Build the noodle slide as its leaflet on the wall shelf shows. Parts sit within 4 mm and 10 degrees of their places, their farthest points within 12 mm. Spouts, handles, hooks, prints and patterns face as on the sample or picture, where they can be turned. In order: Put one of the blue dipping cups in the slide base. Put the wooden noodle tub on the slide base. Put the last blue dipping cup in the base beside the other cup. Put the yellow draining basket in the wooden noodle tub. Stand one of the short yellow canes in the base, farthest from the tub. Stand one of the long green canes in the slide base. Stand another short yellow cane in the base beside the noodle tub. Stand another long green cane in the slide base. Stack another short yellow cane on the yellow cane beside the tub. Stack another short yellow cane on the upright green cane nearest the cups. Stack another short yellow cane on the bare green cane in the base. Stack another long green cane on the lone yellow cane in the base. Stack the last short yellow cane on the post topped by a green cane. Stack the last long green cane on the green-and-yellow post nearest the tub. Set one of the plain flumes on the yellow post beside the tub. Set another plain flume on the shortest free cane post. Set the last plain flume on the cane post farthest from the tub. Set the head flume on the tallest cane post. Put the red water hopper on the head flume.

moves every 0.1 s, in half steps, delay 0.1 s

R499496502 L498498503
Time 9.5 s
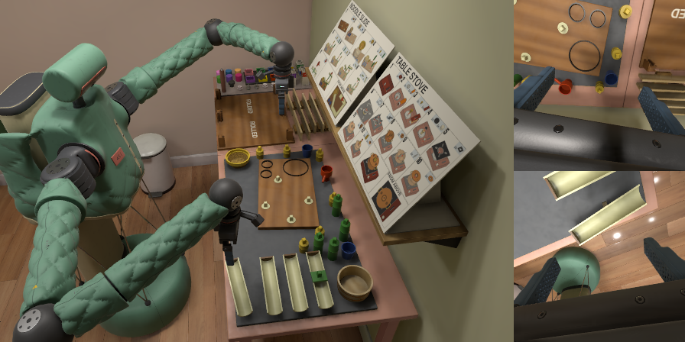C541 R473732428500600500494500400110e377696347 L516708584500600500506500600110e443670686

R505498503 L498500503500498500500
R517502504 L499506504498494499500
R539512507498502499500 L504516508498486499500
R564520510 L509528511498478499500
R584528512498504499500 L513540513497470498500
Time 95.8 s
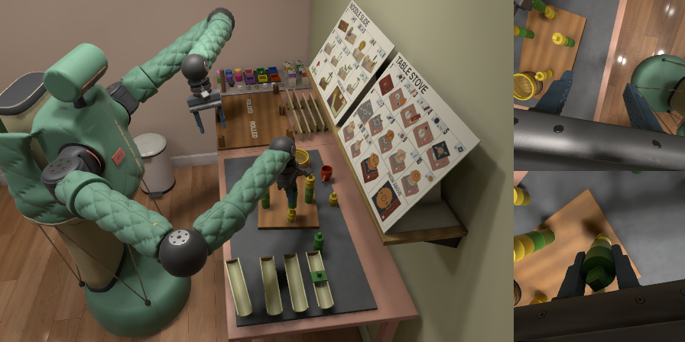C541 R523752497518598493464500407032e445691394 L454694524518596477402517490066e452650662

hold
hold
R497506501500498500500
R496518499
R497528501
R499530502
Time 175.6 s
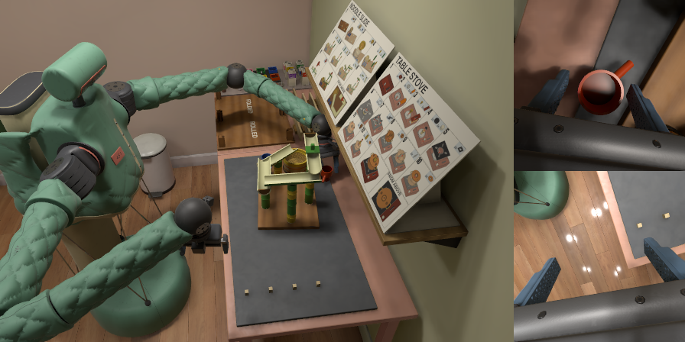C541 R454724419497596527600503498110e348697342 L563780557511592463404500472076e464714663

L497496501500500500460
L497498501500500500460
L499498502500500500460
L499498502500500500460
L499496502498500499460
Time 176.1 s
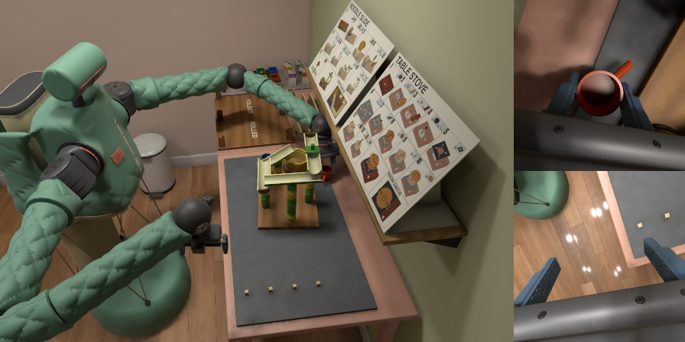C541 R454724419497596527600503498110e348697342 L563780557511592463404500472048e464714663

L497496501498500499490
L499494502500500500490
L497484501500500500490
L496470502
L486446503499496497500
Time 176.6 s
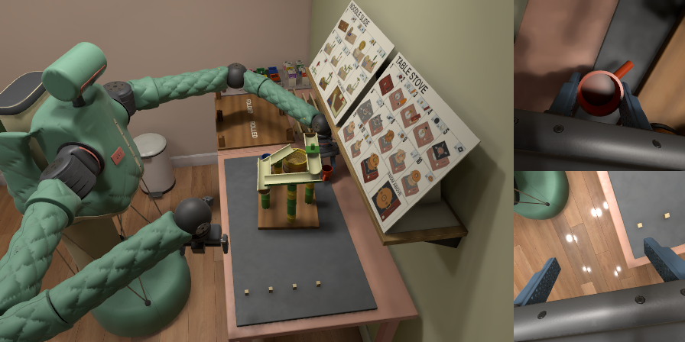C541 R454724419497596527600503498110e348697342 L563777557511592462404500472047e464713663

L473422501498490496500
L454410500495484494500
L438408501495482494500e475456543
L428410499496482492500
L425410497498482496500
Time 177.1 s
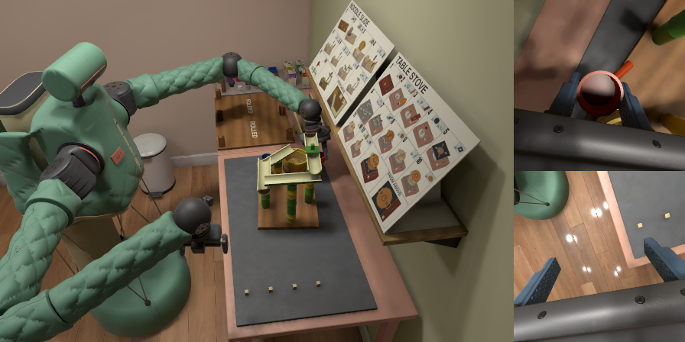C541 R454724419497596527600503498110e348697342 L551755557521590462409505460047e457701675

L425412497498484499500
L429412495500486500500
L427408489502488501500
L433404485502488504500e494450501
L440400478502490504500e503442485
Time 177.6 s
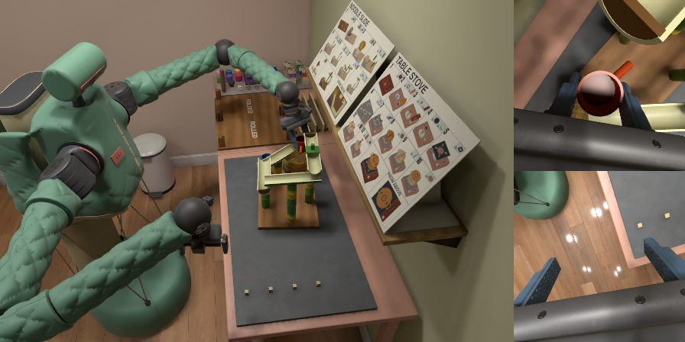C541 R454724419497596527600503498110e348697342 L532732554526590465415505448047e452689682

L451400469501490506500
L467402456503490507500
L486400447503492507500
L508414435501492506500
L528426427499492504500
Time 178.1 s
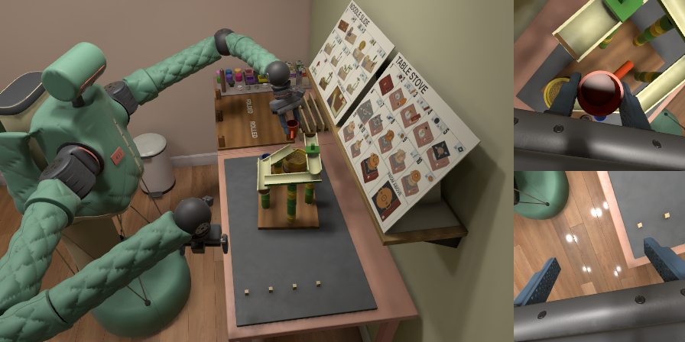C541 R454724419497596527600503498110e349697342 L526708542524592469419502441047e456675671

L546446422499494502500e548466405
L557460420499496502500
L554476432498496499500
L545490448498496499500
L531496468
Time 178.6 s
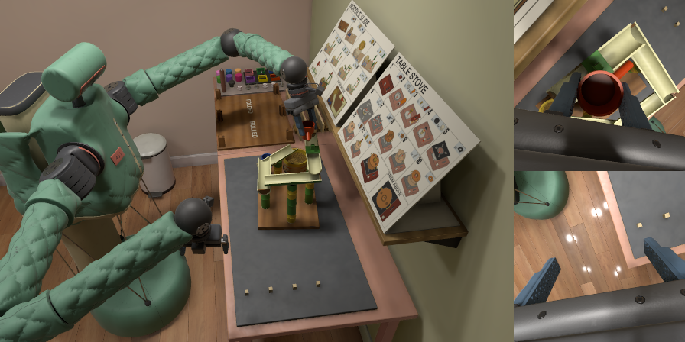C541 R454724419497596527600503499110e349697342 L539699523524592470422500438047e466669650

L518498481
L507496490
hold
hold
L498498503
hold
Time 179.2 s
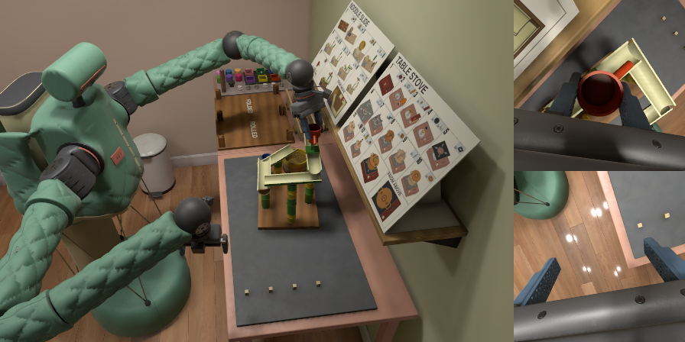C541 R454724419497596527600503498110e348697342 L542699520524592470422500437047e468669646

hold
hold
L498498503
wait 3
L498506503
L496516502
L496526502
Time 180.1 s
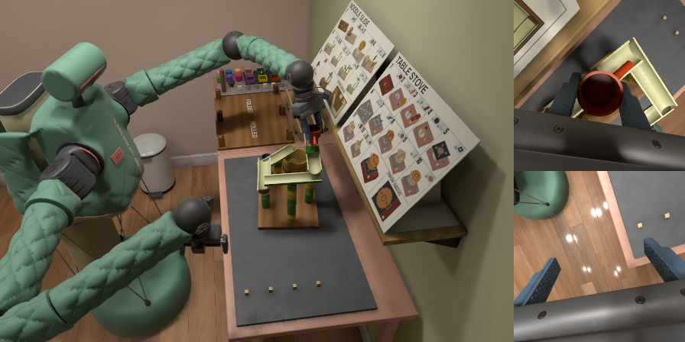C541 R454724419497596527600503498110e349697342 L542701520524592470422500437047e468670646

L498528503
L498524503
L498520503
L499516502
L499514502
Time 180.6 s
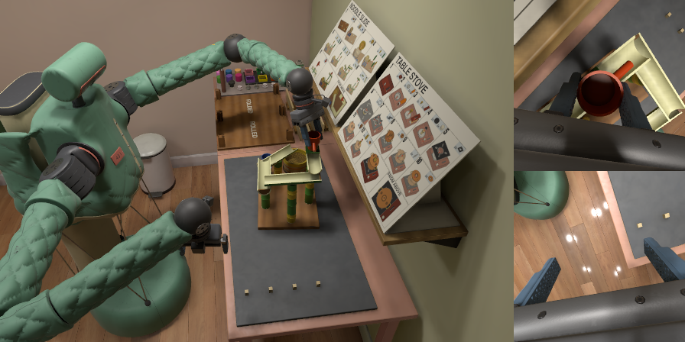C541 R454724419497596527600503498110e349697342 L542708520524592470422500437047e468673647

L498512499
L500518500
L501524498
L503526499
L502514501
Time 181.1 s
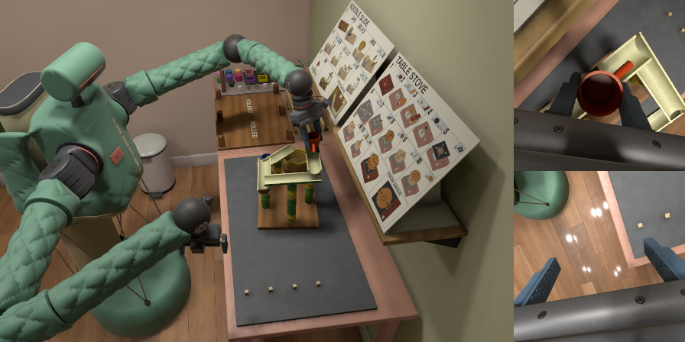C541 R453724419497596527600503498110e349697342 L542708520525592470422500437047e468674647

L501502503
L499498502
hold
hold
hold
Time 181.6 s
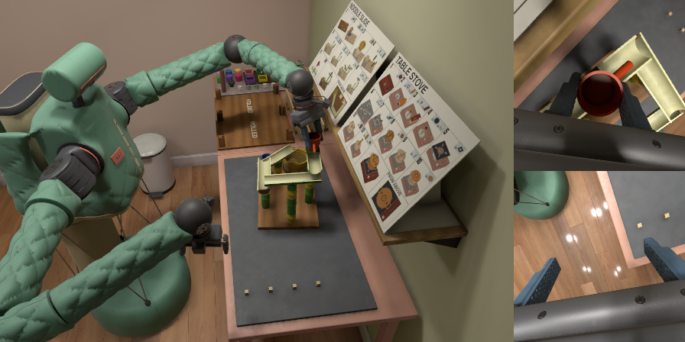C541 R454724419497596527600503498110e349697342 L542708520524592470422500437047e468674647

hold
L498498503500500500521
hold
hold
hold
L496494502
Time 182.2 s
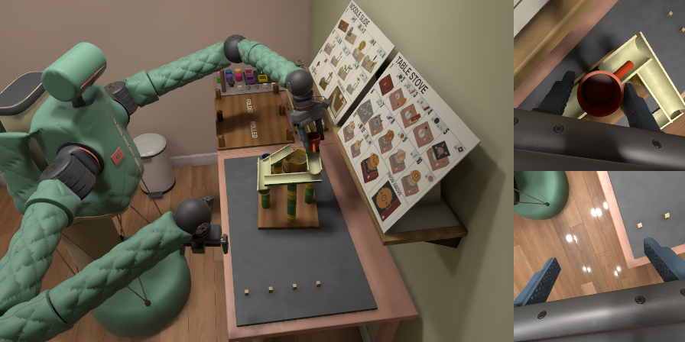C541 R454724419497596527600503498110e349697342 L542708520524592470422500437068e468674647

L494486505
L492474509
L487456515e496482499
L481446524e491476506
L470446540
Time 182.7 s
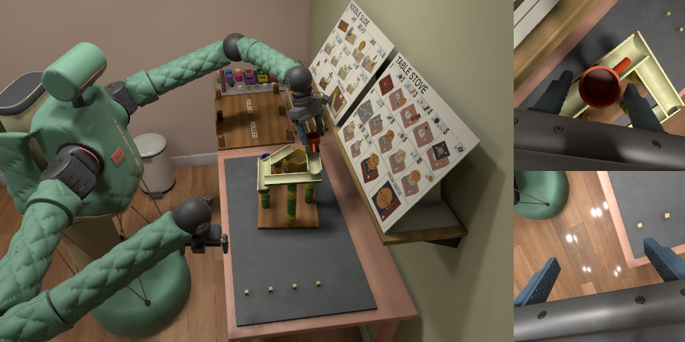C541 R454724419497596527600503498110e349697342 L540702522524592470422500437068e466669650

L460456558500500500540
L456466579500500500540
L457478594499500502540
L461486602499500502525
L466492605e455514576
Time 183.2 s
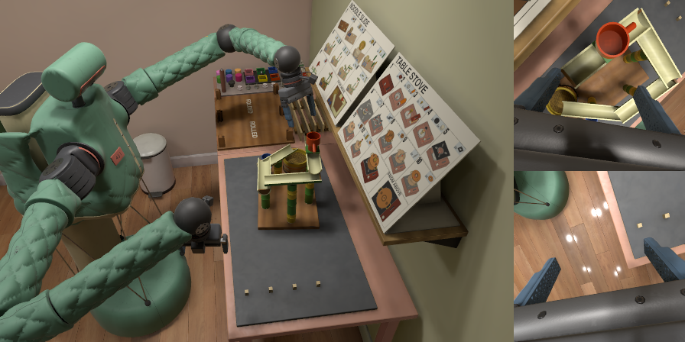C541 R454724419497596527600503498110e349697342 L530694541524592469422500437108e456669669

L469494605e453512572
L469496605
L471498606
L475500600
L479500587
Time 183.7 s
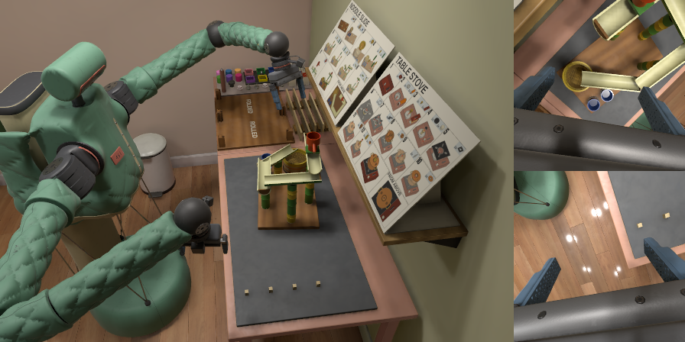C541 R454724419497596527600503498110e348697342 L523693568524592469422500437110e441674689

L482500565
L487498547e478504521
L492498529
L495496514
hold
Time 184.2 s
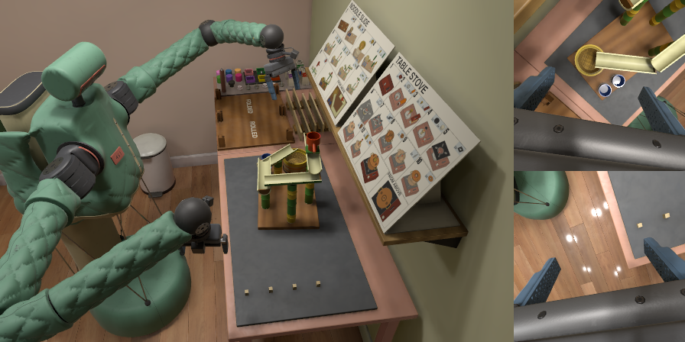C541 R454724419497596527600503498110e348697342 L520693581524592470422500437110e435675696

hold
hold
hold
hold
hold
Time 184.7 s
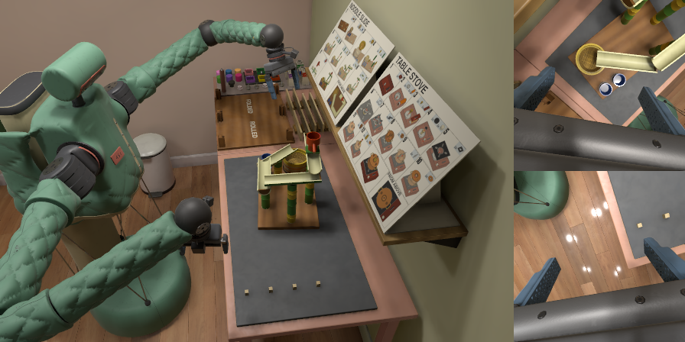C541 R454724419497596527600503498110e348697342 L520693581524592470422499437110e434675696

hold
hold
hold
hold
hold
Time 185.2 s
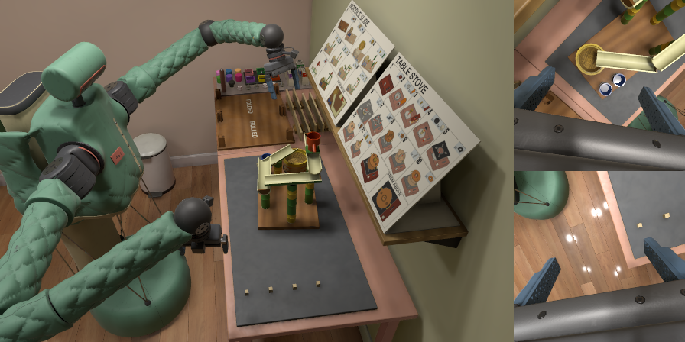C541 R454724419497596527600503498110e348697342 L520693581524592470422500437110e435675696

done
